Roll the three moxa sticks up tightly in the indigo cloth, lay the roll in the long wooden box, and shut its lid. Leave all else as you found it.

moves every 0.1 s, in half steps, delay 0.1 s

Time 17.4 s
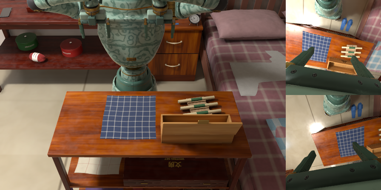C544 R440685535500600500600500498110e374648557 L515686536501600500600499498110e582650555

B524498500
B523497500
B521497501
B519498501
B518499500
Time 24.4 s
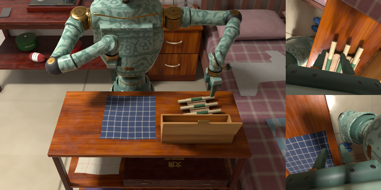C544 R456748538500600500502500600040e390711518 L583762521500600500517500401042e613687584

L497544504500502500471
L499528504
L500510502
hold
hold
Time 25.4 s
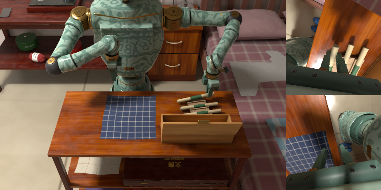C544 R456748538500600500502500600040e390711518 L580764522500600500515500401018e613688582

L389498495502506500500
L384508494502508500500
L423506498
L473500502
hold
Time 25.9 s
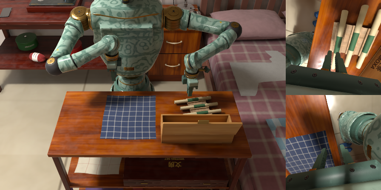C544 R456748538500600500502500600040e390711518 L555762520501600500510500400012e610694564

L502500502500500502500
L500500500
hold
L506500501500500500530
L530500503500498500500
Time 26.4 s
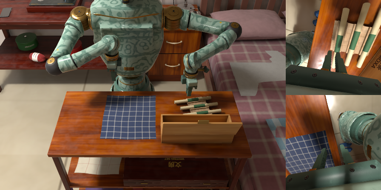C544 R456748538500600500502500600040e390711518 L554762520500600500510500400012e610694565

L558498503500496500500
L590496504500494500500
L607500505498494500500
L590518504498494500500
L562534504
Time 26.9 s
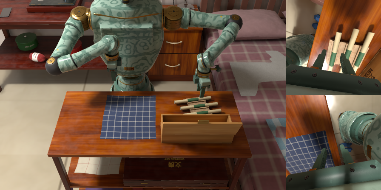C544 R456748538500600500502500600040e390711518 L573762521500600500514500401042e613689578

L530544501
L508544499500500498467
L500526502
L500508500
hold
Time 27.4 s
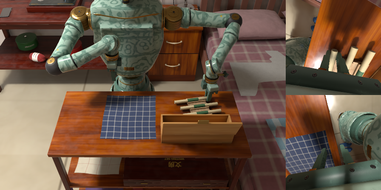C544 R456748538500600500502500600040e390711518 L581772521500600500515500401017e613689580

hold
L500500502500500500500
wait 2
L500478502
L496454501
L474446500
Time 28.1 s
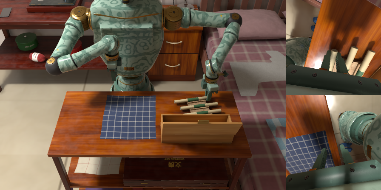C544 R456748538500600500502500600040e390711518 L581770521500600500515500401017e613689581

L448452498500502500500
L420474495500506500500
L395496496502508502500
L387508496502506502500
L385508496500506500500e472532407
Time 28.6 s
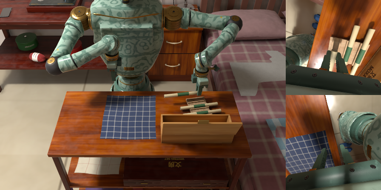C544 R456748538500600500502500600040e390711518 L564761521500600500512500401017e612691573

L385506496500506500500e461528399
L387506496500506502500
L387508496500508502500
L385506496500508502500
L385506496500506502500
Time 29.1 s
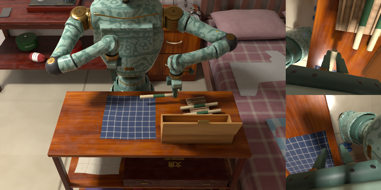C544 R456748538500600500502500600040e390711518 L533763519500600500506500400017e600701545

L387506498500506502500
L395506498500506500500
L405506499500506500500
L429504499500504502500
L456502499
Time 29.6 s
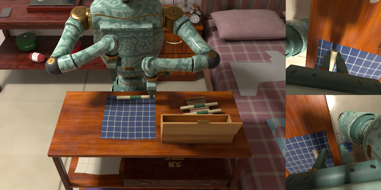C544 R456748538500600500502500600040e390711518 L503765518501600500500500400017e575709523

L480500501500502502500
hold
hold
hold
hold
L502516502
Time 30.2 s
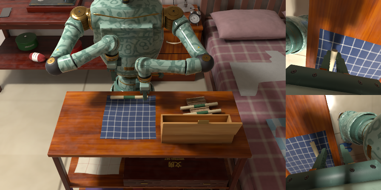C544 R456748538500600500502500600040e390711518 L497766518500600500499500400017e569710521

L503532505
L505538505
L505534505
L502520502498502500500
L500506502
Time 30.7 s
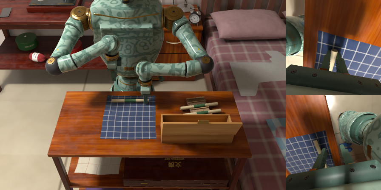C544 R456748538500600500502500600040e390711518 L498774519500600500499500400017e570715523

hold
hold
hold
L500500500500500500510
L500500500500500500508
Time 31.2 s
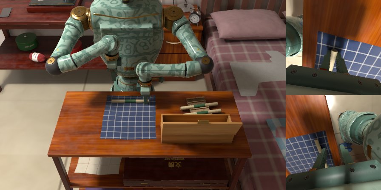C544 R456748538500600500502500600040e390711518 L498774519500600500498500400019e570715523

hold
hold
L500490500
L500466500
L508446501500498500500e509464491
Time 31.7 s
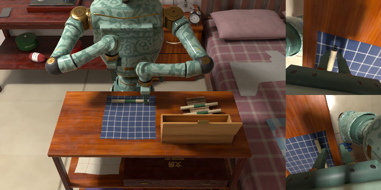C544 R456748538500600500502500600040e390711518 L498773519500600500498500400025e570715523

L526438500
L554448494500498500517
L587472489502494500500
L611492487502492500500
L619500488500494500500
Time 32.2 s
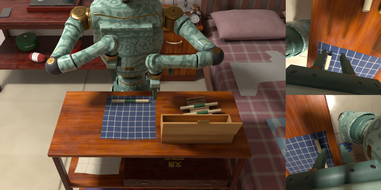C544 R456748538500600500502500600040e390711518 L513761517500600500501500400042e582705527

L619500488500494498500
L617500488500494498500
L618500486500492498500
L620500486500492500500
L617498488500494500500
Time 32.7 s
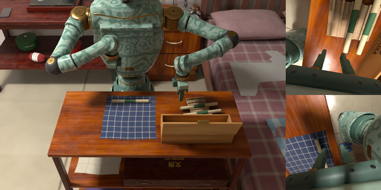C544 R456748538500600500502500600040e389711518 L546761513500600500508500400042e604698551

L617498488500494498500
L613498487498492498500
L607500488498492498500
L594500493500494500500
L566498494500496500500
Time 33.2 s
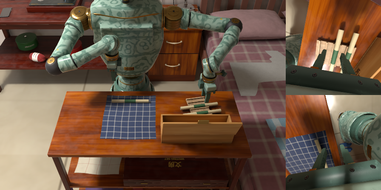C544 R456748538500600500502500600040e389711518 L577761510500600500514500401042e611692571

L539498496
L516498499
hold
hold
hold
hold
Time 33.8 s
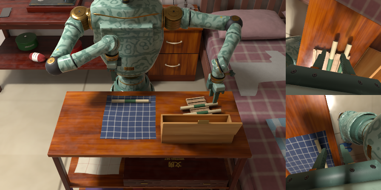C544 R456748538500600500502500600040e390711518 L584761509500600500515500401042e612690574

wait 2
L500522502
L500542502
L500548500
L502542500500500500467
L500524500
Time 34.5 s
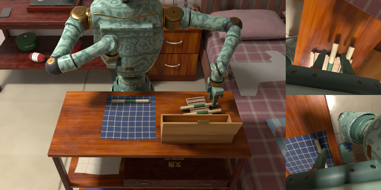C544 R456748538500600500502500600040e390711518 L584768509500600500515500401042e612692573

L500508502
hold
hold
hold
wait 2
L500478502
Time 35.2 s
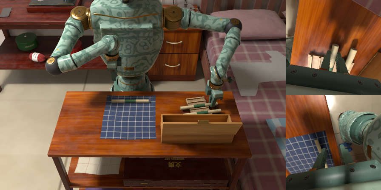C544 R456748538500600500502500600040e390711518 L584771509500600500516500401017e612693572

L494452501
L469444501500502500500
L439454503500504500500
L409478502500504500500e490504458
L389498501500506500500e483514439
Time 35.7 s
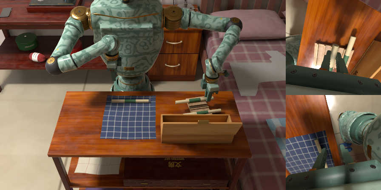C544 R456748538500600500502500600040e390711518 L575761510500600499514499401017e612691572

L380504501500508500500
L378508505502506502500
L380508503500506502500
L380508503500508500500
L380506503500508500500
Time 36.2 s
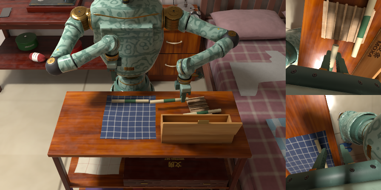C544 R456748538500600500502500600040e390711518 L542763510501600500507500400017e604698551

L380506501500506502500
L382506504500506502500e420524419
L382506504500508502500e411520423
L386506502500506502500e407520435
L396506504500506502500
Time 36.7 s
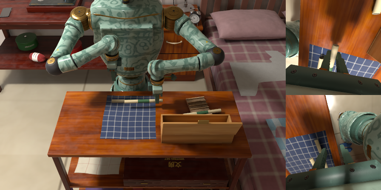C544 R456748538500600500502500600040e390711518 L509765510501600500501500400017e582706527

L424504504
L453502503500502502500
L480500501500502502500
hold
hold
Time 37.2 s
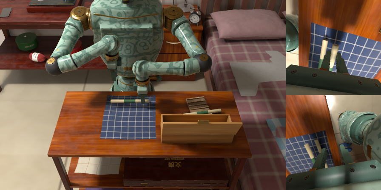C544 R456748538500600500502500600040e390711518 L495766511500600500498500400017e566709518

L500500502
hold
L500508500
L502524500
L502534500
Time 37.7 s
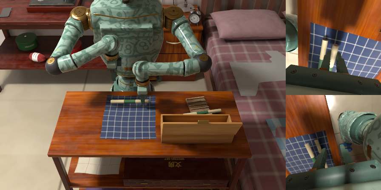C544 R456748538500600500502500600040e390711518 L495767511500600500498500400017e566709519

L500536500
L500528502
L500512500
L500502500
hold
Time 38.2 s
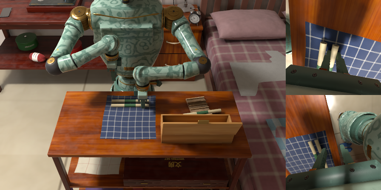C544 R456748538500600500502500600040e390711518 L495774511500600500498500400017e566713520

hold
L500502500500502500510
L500502500500502500508
L500500502500500500500
L500480502
L500452500
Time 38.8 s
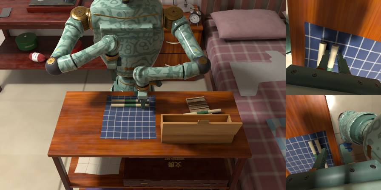C544 R456748538500600500502500600040e390711518 L495774511500600500497500400025e566714520

L519440497500498500500
L545440495500498500517
L578458490500496500500
L606484484500494500500
L620498482502492498500
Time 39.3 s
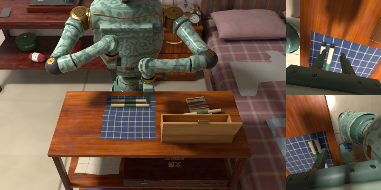C544 R456748538500600500502500600040e390711518 L504761509500600499499499400042e576705522

L624500481502492498500
L624500481500494500500
L624500483500494500500
L622498483500492498500
L622498481500492498500
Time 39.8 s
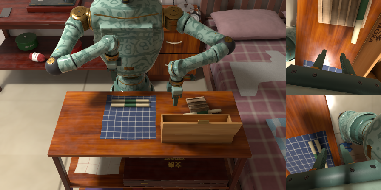C544 R456748538500600500502500600040e390711518 L538761504499600500506500400042e599700543

L622500481498492498500
L622500483498492498500
L620500484500494500500
L612498485500494500500
L589498488
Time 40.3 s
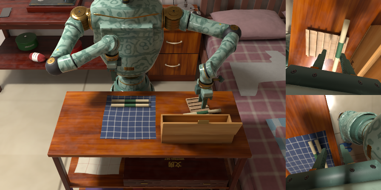C544 R456748538500600500502500600040e390711518 L572761499499600500513500401042e608694561

L560500491500496498500
L531500497
hold
hold
L498520500
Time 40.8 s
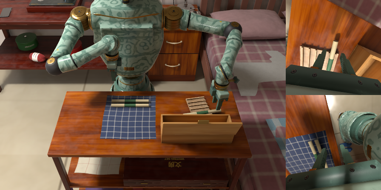C544 R456748538500600500502500600040e390711518 L586761497500600500516500401042e610693564

L500542500e497502491
L500548500e497506493
L500542500498500500467
L500526502
L500508502
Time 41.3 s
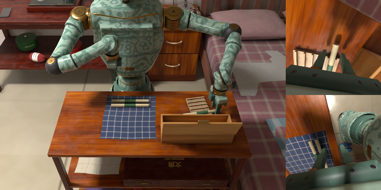C544 R456748538500600500502500600040e390711518 L586771497500600500516500401028e609695563

hold
hold
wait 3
L500476502
L494452501
L467444503500502500500
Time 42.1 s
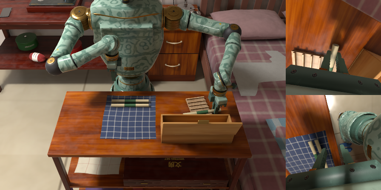C544 R456748538500600500502500600040e390711518 L586770497500600500516500401017e609695563

L435454504500504500500
L406478505502506500500
L386500506502506500500
L377506507500506500500
L377506509500508502500e467516438
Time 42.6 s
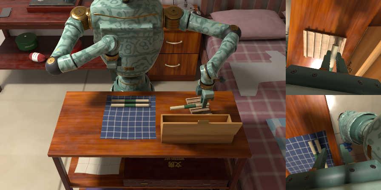C544 R456748538500600500502500600040e390711518 L567761498501600500512500401017e607695557

L379506509500508502500e458516431
L379506509500508502500e449520427
L377508507500506502500
L377506509500506500500
L379506509500508500500
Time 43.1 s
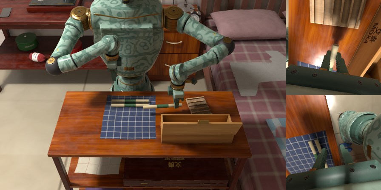C544 R456748538500600500502500600040e390711518 L533763500500600500505500400017e594701538

L379506507500508502500
L383506510500506502500
L395506510500506502500
L422504506
L451502502500504502500
